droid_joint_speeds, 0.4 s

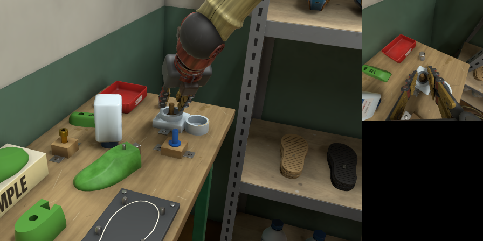R joints 20 8 64 72 -73 35 -59, 569 -359 68, 12 -64 -76, -98 -19 0, 30. Torso joints 264. Camera 633 477 465, -9 -88 -47, -100 7 6

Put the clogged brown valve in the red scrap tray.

[0.00, 0.00, 0.01, 0.00, -0.01, 0.00, 0.01, 1.00, 0.000]
